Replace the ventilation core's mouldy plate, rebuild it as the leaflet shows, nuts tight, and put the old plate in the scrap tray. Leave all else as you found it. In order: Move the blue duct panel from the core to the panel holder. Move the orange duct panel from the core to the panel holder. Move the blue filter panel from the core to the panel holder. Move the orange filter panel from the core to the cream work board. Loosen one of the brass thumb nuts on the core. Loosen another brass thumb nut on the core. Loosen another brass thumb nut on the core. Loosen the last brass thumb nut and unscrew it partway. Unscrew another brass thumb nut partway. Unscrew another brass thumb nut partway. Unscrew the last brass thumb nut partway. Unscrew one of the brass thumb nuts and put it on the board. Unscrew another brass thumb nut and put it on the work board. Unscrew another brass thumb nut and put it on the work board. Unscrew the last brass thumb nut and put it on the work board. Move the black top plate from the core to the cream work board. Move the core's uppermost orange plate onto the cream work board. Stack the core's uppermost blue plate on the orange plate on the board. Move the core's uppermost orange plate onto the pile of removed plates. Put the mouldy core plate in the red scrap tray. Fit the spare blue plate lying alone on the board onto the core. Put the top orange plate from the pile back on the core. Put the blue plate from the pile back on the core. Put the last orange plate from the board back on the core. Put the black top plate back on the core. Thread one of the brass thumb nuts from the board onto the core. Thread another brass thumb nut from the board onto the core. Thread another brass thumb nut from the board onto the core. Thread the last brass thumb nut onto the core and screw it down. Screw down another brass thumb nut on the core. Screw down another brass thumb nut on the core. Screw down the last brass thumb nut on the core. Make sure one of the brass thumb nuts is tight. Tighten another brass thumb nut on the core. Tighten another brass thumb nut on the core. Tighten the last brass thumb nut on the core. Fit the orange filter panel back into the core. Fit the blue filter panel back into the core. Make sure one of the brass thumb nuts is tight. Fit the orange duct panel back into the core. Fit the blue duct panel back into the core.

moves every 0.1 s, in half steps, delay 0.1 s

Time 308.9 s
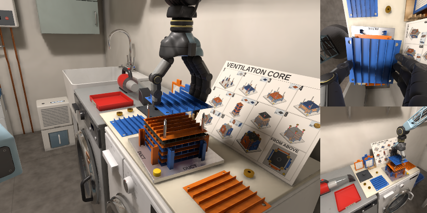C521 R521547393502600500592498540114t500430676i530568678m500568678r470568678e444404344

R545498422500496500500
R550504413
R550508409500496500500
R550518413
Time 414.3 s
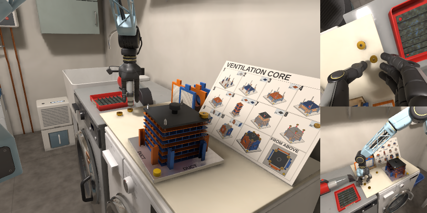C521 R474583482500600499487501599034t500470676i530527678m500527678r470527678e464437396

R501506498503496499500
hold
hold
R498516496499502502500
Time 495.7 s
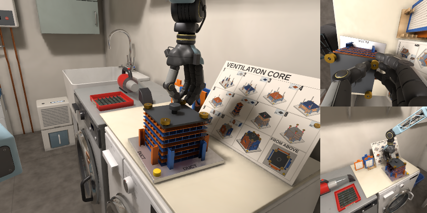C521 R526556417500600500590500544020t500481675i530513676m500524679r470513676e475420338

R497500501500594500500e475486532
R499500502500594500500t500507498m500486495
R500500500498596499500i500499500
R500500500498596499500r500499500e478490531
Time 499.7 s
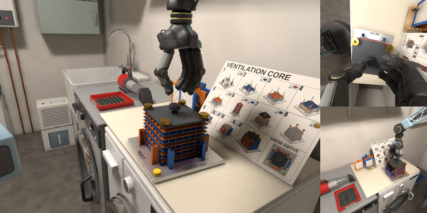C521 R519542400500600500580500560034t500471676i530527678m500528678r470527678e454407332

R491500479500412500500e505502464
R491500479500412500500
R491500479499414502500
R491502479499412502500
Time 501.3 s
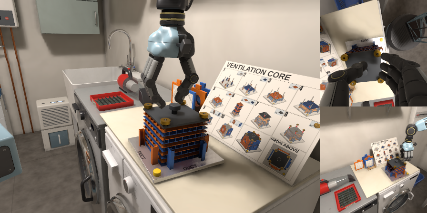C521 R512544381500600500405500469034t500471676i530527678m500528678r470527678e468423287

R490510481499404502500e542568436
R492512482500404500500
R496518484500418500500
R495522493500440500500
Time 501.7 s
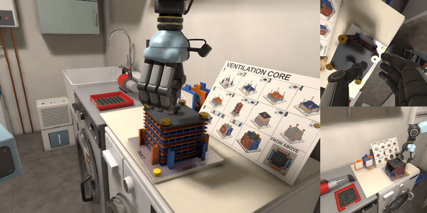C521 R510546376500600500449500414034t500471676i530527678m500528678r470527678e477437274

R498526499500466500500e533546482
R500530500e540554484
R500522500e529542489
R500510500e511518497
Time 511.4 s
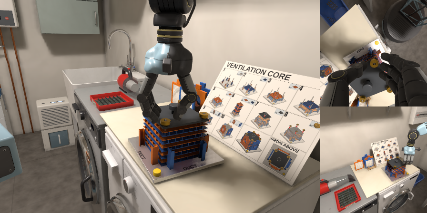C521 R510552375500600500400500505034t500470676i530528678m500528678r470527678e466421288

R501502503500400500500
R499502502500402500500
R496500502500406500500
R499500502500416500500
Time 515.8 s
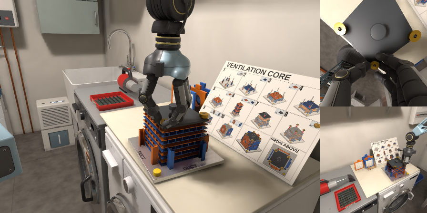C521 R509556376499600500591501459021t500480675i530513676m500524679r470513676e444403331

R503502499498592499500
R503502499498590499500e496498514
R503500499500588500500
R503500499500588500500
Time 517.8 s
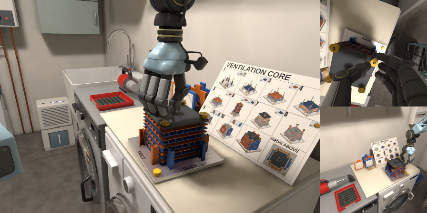C521 R511551376500600500427500431020t500480675i530516676m500523678r470515677e436401340

R498486503500432500500t500491500i500510501r500510501
R498490508500418500500m500503500r500507500
R496490511500412500500i500504500m500499500
R495492513500412500500
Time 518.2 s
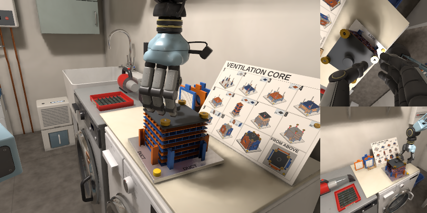C521 R510547377500600500465500406034t500472676i530526678m500529678r470526678e434400338

R493494512500412500500
R493494512500410500500
R495494513500410500500e504500489
R495494513500410500500e504502489
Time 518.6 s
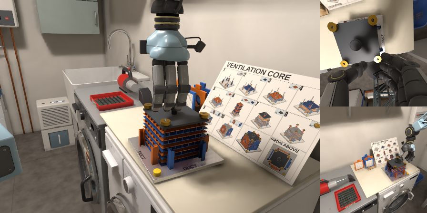C521 R509546379500600500530500405034t500471676i530528678m500528678r470528678e433399337

R495496513500410500500e505502491
R493498517500410500500
R494500515500410500500
R494500515500410500500
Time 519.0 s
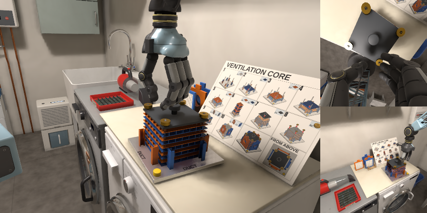C521 R508545383500600500583500445034t500470675i530528678m500528678r470528678e434400335

R494498515500408500500
R493498517500408500500
R494500515499410502500
R494500515499410502500e514504487
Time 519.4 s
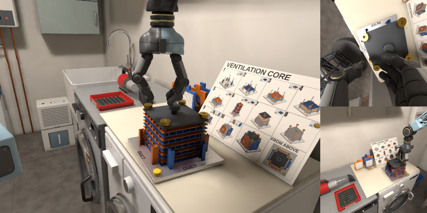C521 R506544386500600500600500510034t500470675i530528678m500528678r470528678e435400334

R494500515500410500500
R495500513500410500500
R493500517500408500500
R493500517500406500500
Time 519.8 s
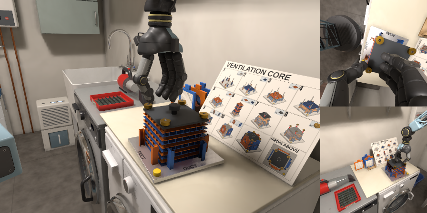C521 R505544389500600500572500570034t500470675i530528678m500528678r470528678e437400332

R492500514500404500500
R494502515500404500500e523506481
R495502516499406502500
R494502515499406502500
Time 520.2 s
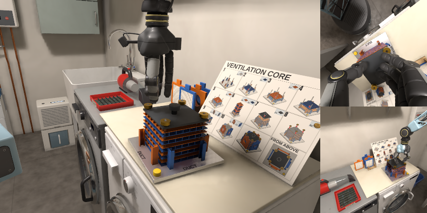C521 R503545393501600500508500600034t500470675i530528678m500528678r470528678e440401330

R493502517502404501500
R493502517502402501500
R494502515500400500500e533514471
R494504515500400500500
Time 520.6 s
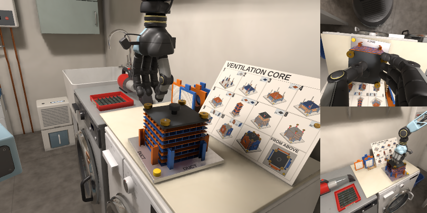C521 R502545396500600500440500580034t500470675i530528678m500528678r470528678e446403326

R493504517500400500500
R493504517500400500500
R494506515500402500500
R494506515500402500500e558534460
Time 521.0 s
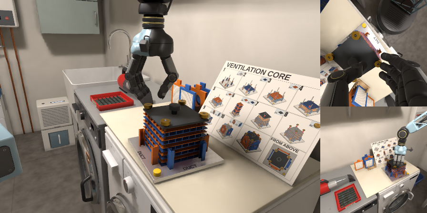C521 R500546399500600500402500518034t500470675i530528678m500528678r470528678e454407319

R494508515500400500500e563540458
R495510513500400500500
R492512514500400500500
R492510514502402501500
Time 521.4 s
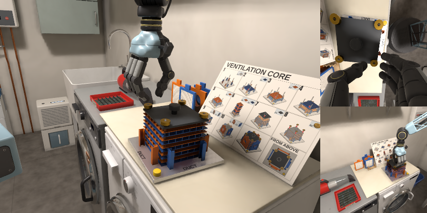C521 R499547402500600500416500446034t500470675i530528678m500528678r470528678e467415311

R496510511501414503500
R499508506500434500500
R498508503500448500500
R497510501500458500500e545546475
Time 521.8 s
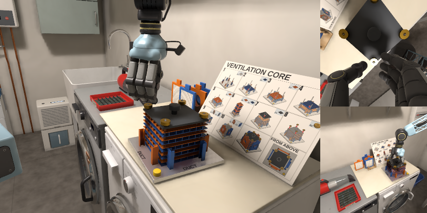C521 R498549405500600500464500407034t500470675i530528678m500528678r470528678e479425305

R500516500500470500500e556562470
R503518499500482500500e551558476
R500510500e528532488
hold
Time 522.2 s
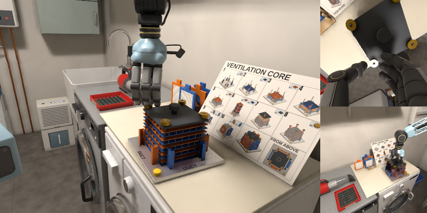C521 R498552405500600500488500401034t500470675i530528678m500528678r470528678e490437299

R497500501500500500500
hold
R500502500t500502500i500498500m500497500r500498500
R499508502t500505500i500494500m500494500r500495500e510514499
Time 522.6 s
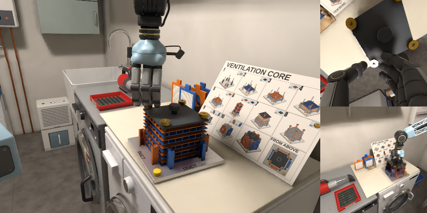C521 R498553405500600500489500401034t500470675i530528678m500528678r470528678e491438299

R499514502t500508500i500495500r500491500e519524495
R499514502t500504500i500495500m500494500r500496500e522528494
R500512500t500504500i500495500m500494500r500496500e519526495
R499510502t500504500i500495500m500499500r500497500e513516498
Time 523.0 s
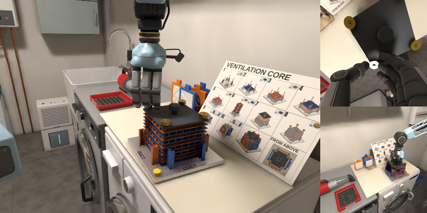C521 R498555405500600500488500401023t500476675i530522678m500522678r470521678e494442298

R501506503501506498500t500502500i500500499m500498499r500499500e503502502
R501504503501524498500t500504499i500500499m500495498r500499499e491486508
R500502500500544500500t500504498i500500499m500493497r500499499e470458520
R500500500500568500500t500506498i500497500m500491498r500497499
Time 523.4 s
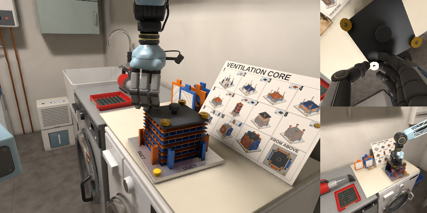C521 R498556405500600500477500403022t500478675i530520677m500524679r470519677e494442299

R500500500500586500500t500506498r500497500
R501500498500594500500t500507498i500497500m500490498r500497500
R503500499500596500500i500498499
R500500500500598500500t500508497i500498499m500490497r500498499
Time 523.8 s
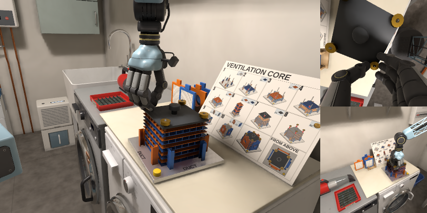C521 R498556405500600500423500436021t500479675i530517677m500524679r470516677e485430305

R501500498501600498500t500509497i500498499m500488496r500498499
R501500498501600498500r500498499
R500498500500600500500e455462538
R500500500500600500500
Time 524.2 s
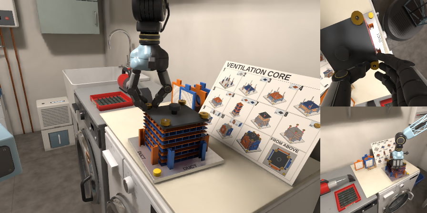C521 R498556404500600500400500505020t500480675i530515676m500524679r470514676e473419314

R498500499500600500500
R498498499500598500500
R498500499500598500500
R498500499500600500500
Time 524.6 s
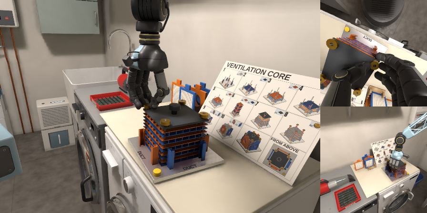C521 R498556404500600500430500571020t500480675i530515676m500524679r470514676e463412323

R497500501500600500500e464480535
R499500502501598498500
R500500500501596498500
R499500502500596500500
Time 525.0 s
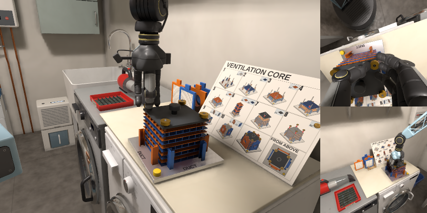C521 R497556404500600500496500600020t500480675i530515676m500524679r470514676e455407331

R499500502500596500500e479492525
R499500502500594500500
R499500502500594500500
R499500502500594500500
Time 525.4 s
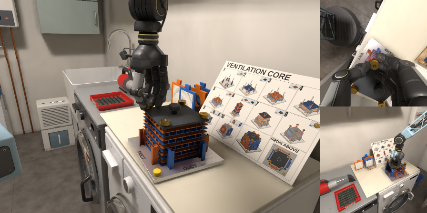C521 R497556404500600500563500578020t500480675i530515676m500523679r470514676e450405337

R499500502500592500500
R499500502500590500500
R502500501501590498500
R502498501501592498500e488496514
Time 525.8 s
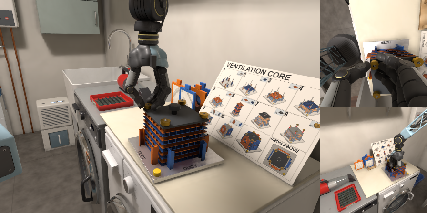C521 R497556404500600500598500520020t500480675i530515676m500523679r470514676e445404343

R500500500500592500500
R502500501500590500500
R501498503500590500500
R500500500500592500500
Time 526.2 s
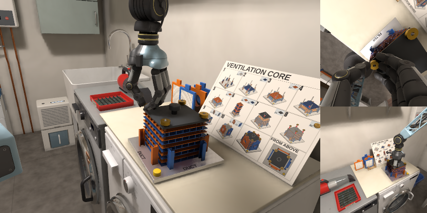C521 R497556405500600500589500454020t500480675i530515676m500524679r470514676e443403346

R502500501500592500500
R502500501500590500500
R500500500500590500500
R500500500498590499500e490500510
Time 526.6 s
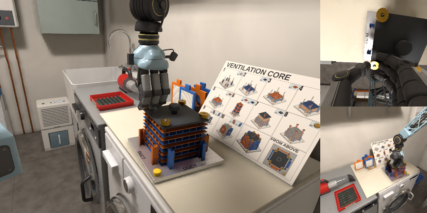C521 R497556405500600500540501408020t500480675i530515676m500524679r470514676e440403350

R501500498498590499500
R501500498500592500500
R501500498500592500500
R501500498500590500500
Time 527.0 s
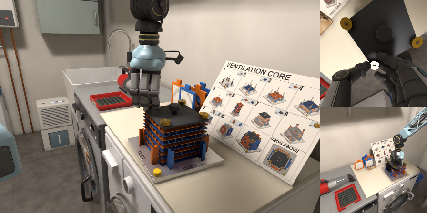C521 R498556405500600500473500404020t500480675i530515676m500524679r470514676e437403352

R501500498500584500500
R500500500500554500500
hold
Rt500507497
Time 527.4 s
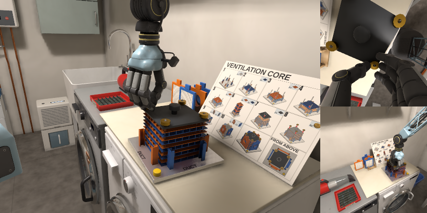C521 R498556405500600500431500428020t500480675i530515676m500524679r470514676e435403355

Rt500506498
R498498499t500503499i500501501m500492498r500501501
Rt500501500i500501500m500497499r500501500
R500496500t500500499m500501500
R500490500t500500499
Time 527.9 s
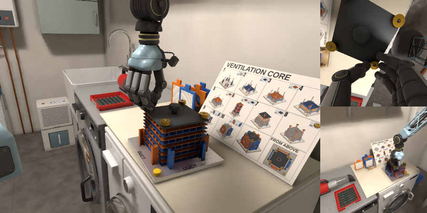C521 R498556405500600500431500427021t500479675i530515677m500524679r470514676e435403355

R500484500500498500500i500501500m500501500r500501500
R500484500500480500500t500499500i500502500m500501500r500502500
R500488500500458500500t500494501i500507501m500504499r500508501
R499492502500436500500t500492501i500510501m500505499r500511501
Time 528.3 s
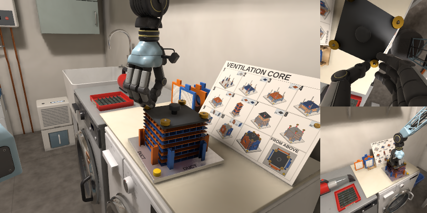C521 R498553405500600500436500424022t500479675i530516676m500525679r470515676e434402354

R497496501500420500500i500509501m500503499r500510501
R498500499498414499500t500495501i500506501m500501500r500506501
R500500500500414500500m500499500r500503501
R500500500500414500500e513500485
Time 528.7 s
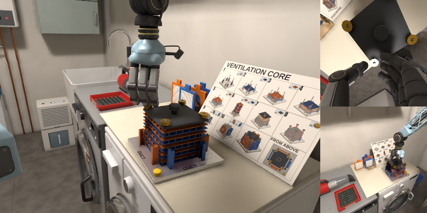C521 R497553405500600500485500401033t500472676i530526677m500529678r470526677e434402352

R498500499500412500500t500499500
R498500499500412500500
R497500501500414500500
R498500499500414500500
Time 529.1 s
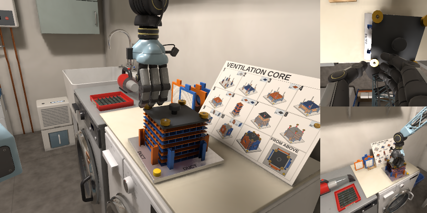C521 R497553405500600500548500412034t500471676i530527678m500528678r470527678e437402349

R499500497500414500500
R499500497500414500500
R499500497500414500500
R499500497500412500500e515502481
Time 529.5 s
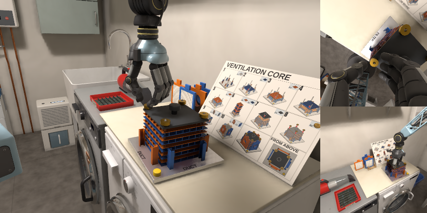C521 R497553404500600500591500459034t500470676i530527678m500528678r470527678e438402346

R499500497500412500500
R501500498500412500500
R500500500500410500500
R501500498500410500500
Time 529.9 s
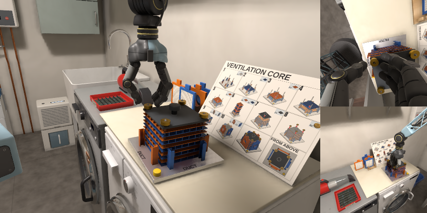C521 R497553404500600500597500524034t500470676i530527678m500528678r470527678e441402343

R502500497499410502500
R501500498499410502500
R501500498500408500500e517506478
R501500498500408500500
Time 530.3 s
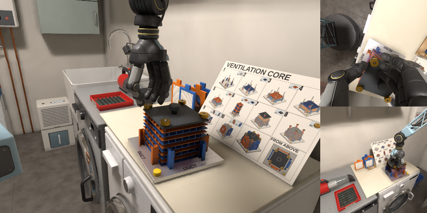C521 R497553404500600500561500579034t500470676i530527678m500528678r470527678e444403340

R502500497500410500500
R503500499500410500500
R502500501500408500500e525508473
R502500501500406500500
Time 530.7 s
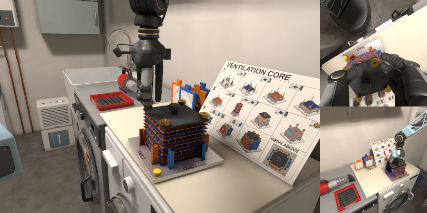C521 R497553404500600500497500600034t500470676i530527678m500528678r470527678e447404335

R503500499500404500500
R502500501500404500500
R502500501500402500500e536516465
R502500501500402500500
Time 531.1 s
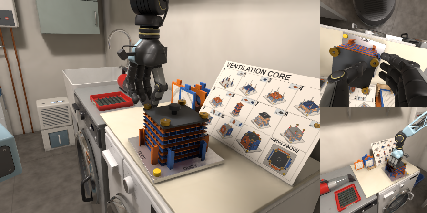C521 R498552404500600500432500573034t500470676i530527678m500528678r470527678e453407329

R502500501500402500500
R499500502500400500500e545528459
R501502503500400500500
R502502501500400500500
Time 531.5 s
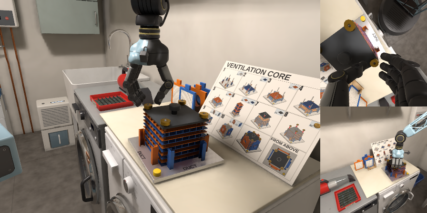C521 R498552404500600500400500508034t500470676i530527678m500528678r470527678e462411321

R499500502500400500500
R499500502500400500500
R500500500500402500500e555548453
R499500502500414500500
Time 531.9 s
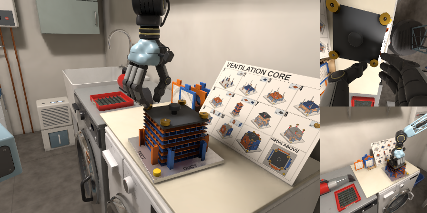C521 R498552404500600500422500438034t500470676i530527678m500528678r470527678e473419311

R497500501500450500500
hold
hold
hold
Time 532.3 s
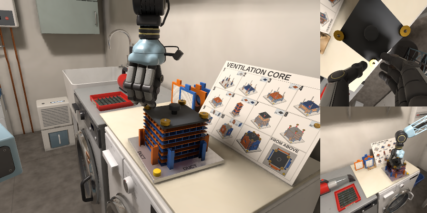C521 R498552405500600500453500412034t500470676i530527678m500528678r470527678e480425306

R503508499t500503500i500498500m500498500r500498500
R503516502500500500500t500505500i500495500m500494500r500495500
R501518503t500505500m500495500
R499514502t500505500i500495500m500495500r500495500
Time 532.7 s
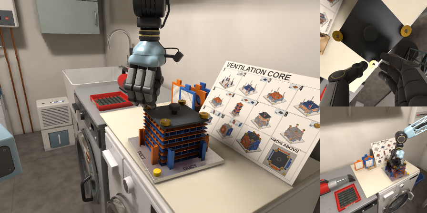C521 R498554405500600500453500412030t500472676i530525678m500526678r470525678e481426307

R500508500t500505500i500495500m500499500r500495500
R500506500500504500500t500505500i500495500m500499500r500495500
R502504501500522500500t500502499i500500499m500497499r500500499
R501502498500544500500t500506497i500499499m500494498r500499499
